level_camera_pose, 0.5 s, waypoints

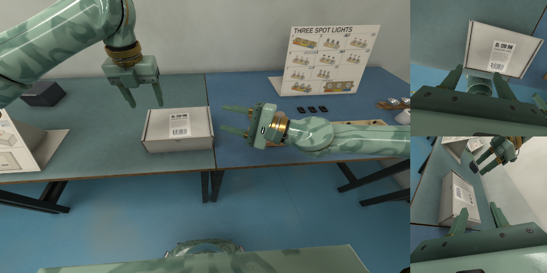R 60 290 286, -87 18 47, 3 -91 41, 50. L -172 268 329, 0 100 1, 100 0 8, 70. Base. Camera 468, 0 80 60, 100 0 0
R515572321413518547503409541050 L457567332500600501600500508070 B500500500

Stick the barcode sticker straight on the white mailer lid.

done
